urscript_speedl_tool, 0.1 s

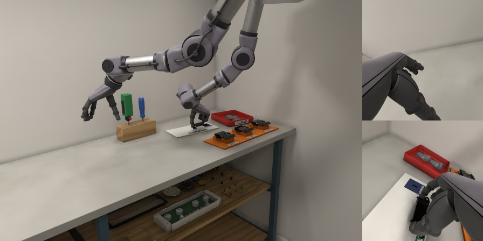R 77 461 1450, -10 98 16, 86 1 50, 35, tips 16 10 124, 23 75 126, 5 45 63, -12 44 55, -28 40 51. L -310 302 1079, 0 100 0, 98 0 -19, 96, tips 15 12 123, 26 -105 124, 5 -106 125, -16 -106 122, -40 -102 103. Base. Camera 1298, -1 29 96, 100 3 0

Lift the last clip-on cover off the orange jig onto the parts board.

speedl(in_tool([-0.004, 0.001, 0.030, 0.00, 0.00, 0.00]), a=5) # right
rq_move(205) # right
set_thumb([0.000, 0.000, 0.000]) # right
set_index([0.000, 0.000, 0.000]) # right
set_middle([0.000, 0.000, 0.000]) # right
set_ring([0.000, 0.000, 0.000]) # right
set_little([0.000, 0.000, 0.000]) # right
speedl(in_tool([0.000, 0.000, 0.000, 0.00, 0.00, 0.00]), a=5) # left
rq_move(0) # left
set_thumb([0.000, 0.000, 0.000]) # left
set_index([0.000, 0.000, 0.000]) # left
set_middle([0.000, 0.000, 0.000]) # left
set_ring([0.000, 0.000, 0.000]) # left
set_little([0.000, 0.000, 0.000]) # left
set_base([0.000, 0.000, 0.00])
